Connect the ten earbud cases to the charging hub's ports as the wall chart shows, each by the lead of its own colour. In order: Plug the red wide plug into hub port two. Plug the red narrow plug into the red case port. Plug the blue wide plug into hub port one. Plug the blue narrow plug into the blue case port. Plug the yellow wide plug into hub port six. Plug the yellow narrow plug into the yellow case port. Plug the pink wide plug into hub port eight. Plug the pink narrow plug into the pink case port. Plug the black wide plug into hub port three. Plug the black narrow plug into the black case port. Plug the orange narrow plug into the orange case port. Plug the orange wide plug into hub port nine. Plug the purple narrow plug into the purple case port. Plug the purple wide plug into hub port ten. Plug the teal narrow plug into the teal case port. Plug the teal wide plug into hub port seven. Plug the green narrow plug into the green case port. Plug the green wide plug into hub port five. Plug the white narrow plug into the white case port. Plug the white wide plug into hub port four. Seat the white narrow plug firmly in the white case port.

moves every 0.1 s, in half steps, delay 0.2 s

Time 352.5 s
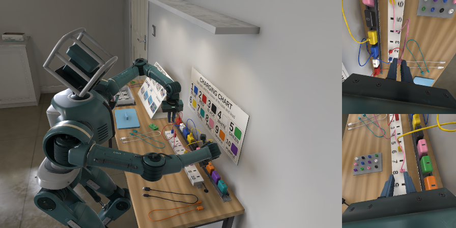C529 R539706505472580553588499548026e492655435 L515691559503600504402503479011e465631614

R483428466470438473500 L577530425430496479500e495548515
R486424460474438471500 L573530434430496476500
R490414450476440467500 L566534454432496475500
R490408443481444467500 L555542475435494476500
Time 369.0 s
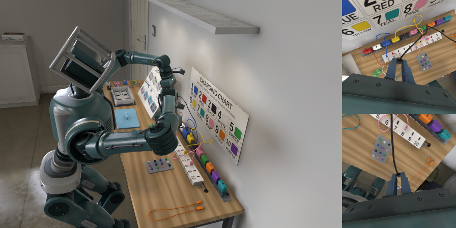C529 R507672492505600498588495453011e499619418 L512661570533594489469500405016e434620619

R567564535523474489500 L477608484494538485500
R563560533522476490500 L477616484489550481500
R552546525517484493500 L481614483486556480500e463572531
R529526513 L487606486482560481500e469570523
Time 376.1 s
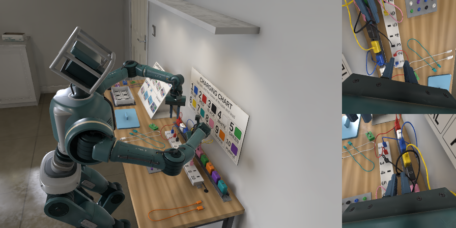C529 R540707546484570569595492530011e509664444 L515687572499599490401500511026e450632613

L500500500500500500500
R501500497
L500500500
hold
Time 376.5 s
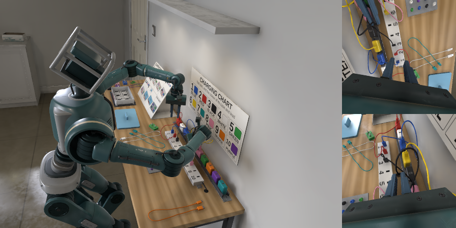C529 R540708547484570569595492530011e509664445 L515686572499599490401500511026e450632612

hold
R515506510496500498500
R530512520494502497500
R536512525494502497500
R532506523495500499500
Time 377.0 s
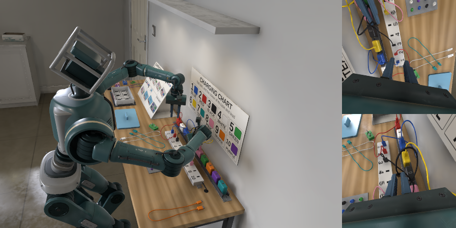C529 R542708548485571568595491530011e509664449 L515686572499599490401500511026e450632612

R522502515497500499500
R511502507
R503510501
R500514500
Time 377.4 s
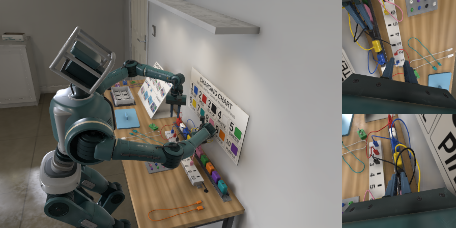C529 R547710552486574566595492530011e509663457 L515687572499599490401500511026e450632612

R499514498
hold
hold
R499512498
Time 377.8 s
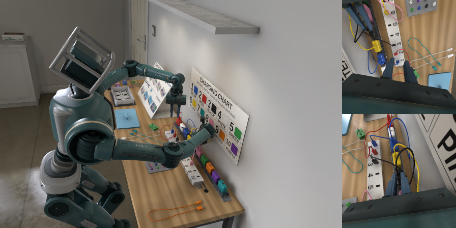C529 R547711552486573567595491529011e508664456 L515686572499599490401500511026e450632612

R499516498
R499520498
R500520500
R500520500
R499522498
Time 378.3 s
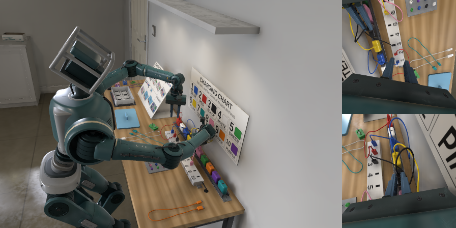C529 R548711552486573567595491529011e508665457 L515686572499599490401500511026e450632612

R499522498
R499524498
hold
R499520498
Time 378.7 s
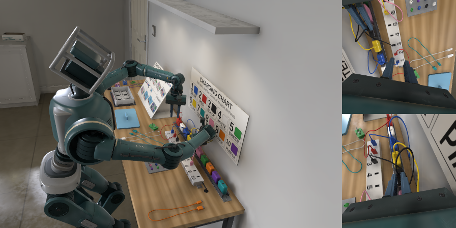C529 R548712552486572568595491529011e508665457 L515686572499599490401500511026e450632612

R499522498
hold
hold
R499514498496500500510
R499506498
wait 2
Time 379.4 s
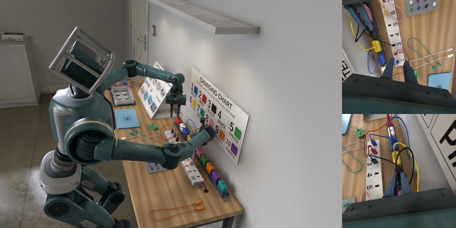C529 R548713552486573567595491529018e508665457 L515687572499599490401500511026e450632612

R500498500
hold
hold
hold
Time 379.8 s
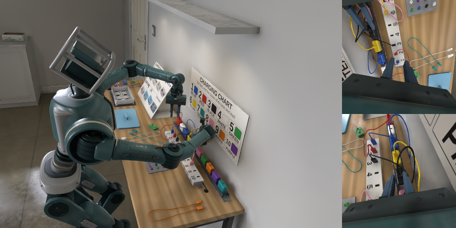C529 R547712552486573566595491530021e508665457 L515686572499599490401500511026e450632612

R500472484499500498500
R497442467495500499500
R484414454480492493500
R470404453466482490500
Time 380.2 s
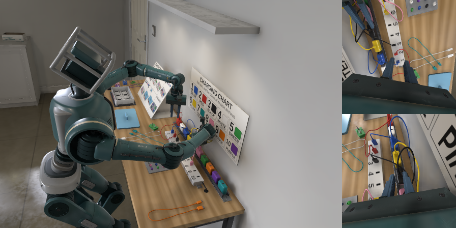C529 R547707548487575565595491529021e509662453 L515686572499599490401500511026e450632612

R464414447461464485500
R463434436466446485500
R465450428470436485500
R465454423474434483500
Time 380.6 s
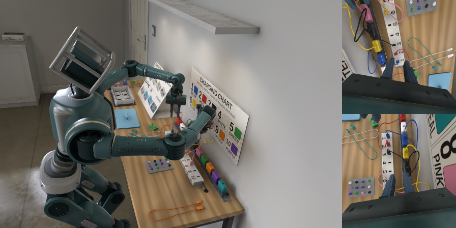C529 R541690537483589542585492553021e510646450 L515686572499599490401500511026e450632612

R464458419477434481500
R463458413482432481500
R461458402485432479500
R457456395487434478500e486462420
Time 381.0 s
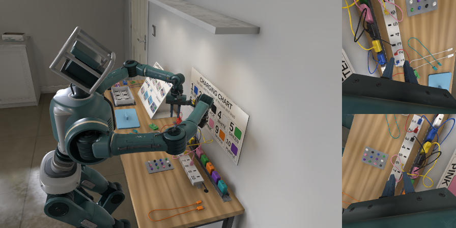C529 R533680521482597518550493586021e510638444 L515686572499599490401500511026e450632612

R458460397492448482500
R463468413493464488500
R478484446497480495500
hold
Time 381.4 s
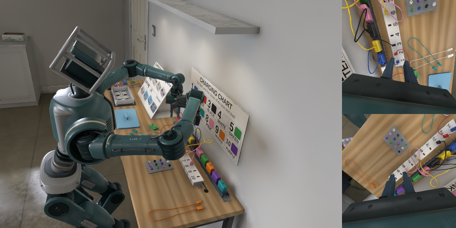C529 R525672500491599506515495599021e506632427 L515686572499599490401500511026e450632612

hold
hold
B500500499
B500500493
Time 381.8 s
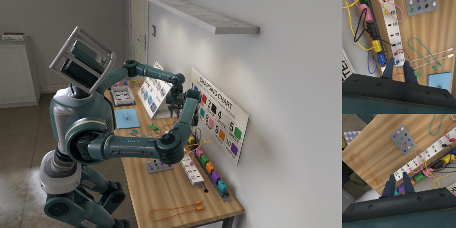C529 R524672498491599506512495599021e506632425 L515687572499599490401500511026e450632612

B500500483
B500500469
B500500457
B500500446
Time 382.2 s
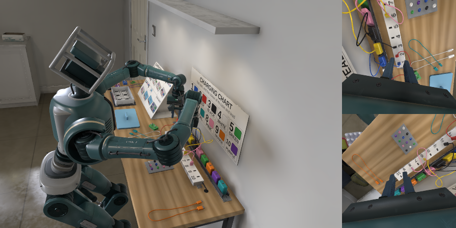C529 R524672493491599506516495599021e502632420 L519687567498599490401500516026e455632610

B500500437
B500500429
B500500424
B500500421
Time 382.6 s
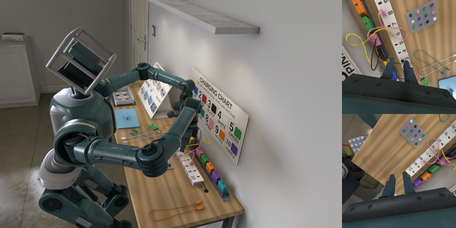C529 R521672472492599508533495594021e487632404 L529687545496599490406500533026e474632600

B500500421
B500500422
B500500425
B500500432
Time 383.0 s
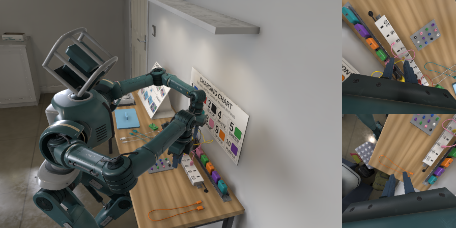C529 R512672445494599509554495584021e463632388 L536687515494599492416500554026e495632581

B500500440
B500500449
B500500460
B500500472
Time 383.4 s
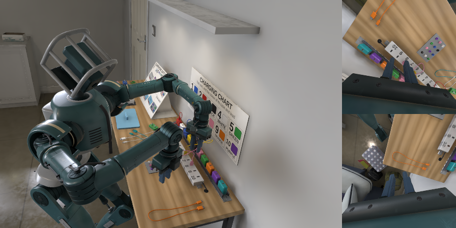C529 R501672427496599510568495573021e442632379 L537686491493599493427500568026e509632563

B500500486
hold
hold
hold
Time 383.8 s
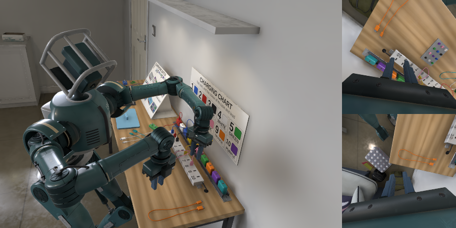C529 R497672422497599510572495569021e436632377 L537686484492599493430500572026e512632557

hold
R503500494500500500503 L500502496502500499493
R522500459 L505512476504504495500
R542500422 L508526451508510490500
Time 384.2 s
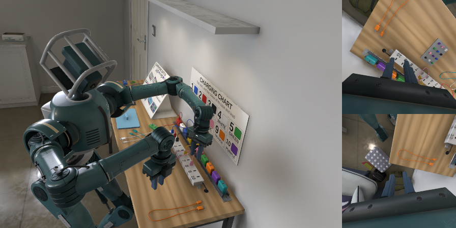C529 R497672422497599510572495570024e436632377 L537687484493600493430500572024e512632557

R545500414 L511542428518518480500
R536500430 L513552419526526469500
R520500463 L510556422528532461500
R508500486 L511560431526534457500
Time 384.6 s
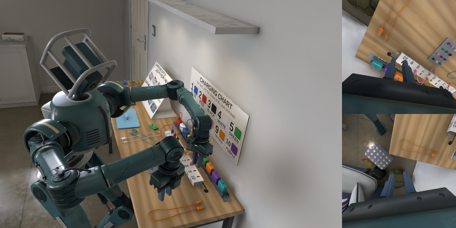C529 R505671406496599511572495569024e437633377 L539694471506600505439499580019e513633539

L510566441522534455500
L507574449520534456500
L505574465515526466500
L502564480507516477500
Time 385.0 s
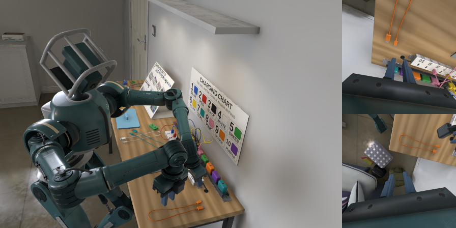C529 R506671404497599510572495569024e438634378 L541708458538591517460500592019e509637520

L502542492503508489500
L501520497
hold
hold
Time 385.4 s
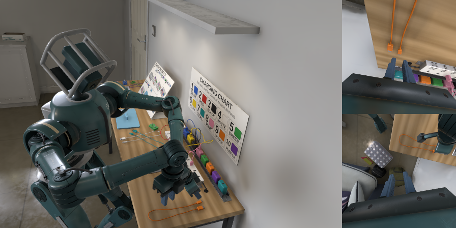C529 R506671404497599510572495569024e438634378 L541717456548586517468500595019e508641515

hold
L501512502506492483500
L504524502513484467500
L504530502515484466500
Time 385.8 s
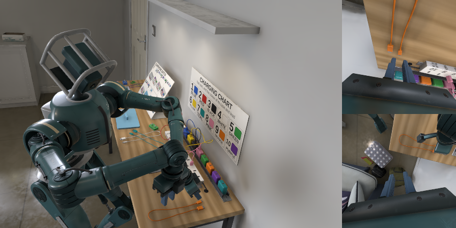C529 R506671405497599510572495569024e438634378 L542718456552584519466500594019e507642514

L504528502512488472500
Re500500500 L504526502507494484500e487536478
L500524500503498494500e496536493
L500520500
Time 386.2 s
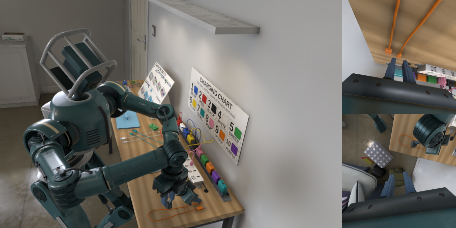C529 R506671404497599510572495569024e438634378 L542724456565570530458500591019e502649505

L500516500
L500510500
hold
hold
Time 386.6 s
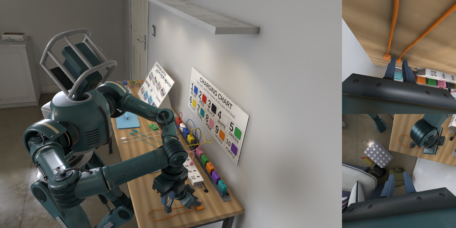C529 R506671405497599510572495569024e438634378 L542727456565569531457500590019e502652504

L500502500500500500481
hold
L502500499498500501500
hold
hold
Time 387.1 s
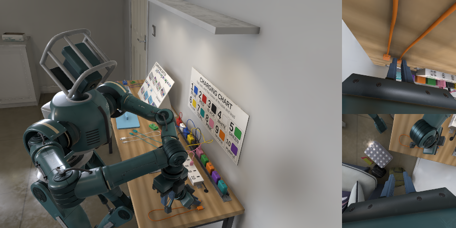C529 R506671405497599510572495569024e438634378 L542727456565569531457500590011e502652504

hold
hold
L498470501
L495434503
L487402510499502503500
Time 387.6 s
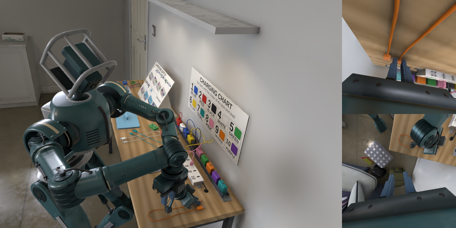C529 R506671404497599510572495569024e438634378 L542727456565570531457500590011e503651505

R502502503 L474390520499506505500
R519514521499494498500 L451400535499508505500
R539530542495488496500 L429426553497508506500
R555546563489476490500 L412470568498508508500
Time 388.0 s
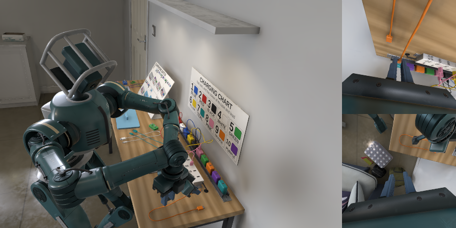C529 R507672405497599510572495570024e439634379 L538707459565571528460501592011e506635514

R567554575485464483500 L403506573498508508500
R572560580482454478500 L402536574500508507500
R572560580482448473500e545514545 L409552570501506506500
R566560577485444470500 L423556559500504504500
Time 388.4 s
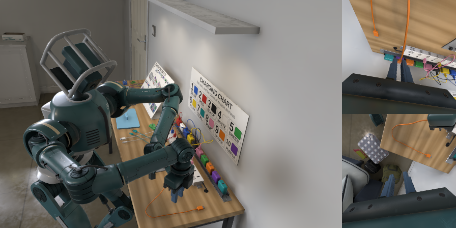C529 R519682419504600502556496583024e450637388 L520702473563575521467501594011e509629525

R560560571488442468500 L440548544
R553562564493442467500 L466530525
R551564560496442465500 L486512508501500502500
R548572558499442463500 L498502501
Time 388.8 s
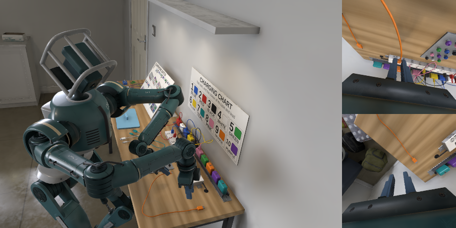C529 R532694434525597497518498598024e456643394 L506712484562576520469501595011e510633526

R543578554501444467500
R532578539502456476500
R520570526503472482500
R509546511
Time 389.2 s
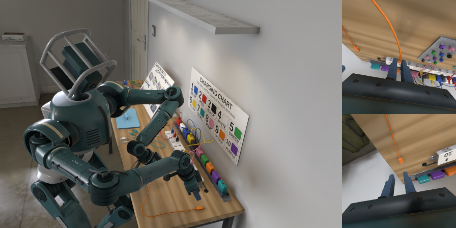C529 R541709446545589511478499598024e457654395 L505712484561576520469500595011e510633526

R503520501501496497500
R502504499
hold
hold
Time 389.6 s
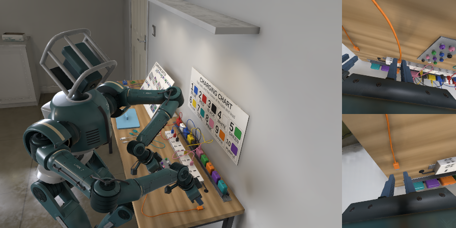C529 R543717448549586516469500595024e457658395 L505712484561576520469500595011e510633526

hold
R505510497506504483500
R507522496510506466500
R504530495511506463500
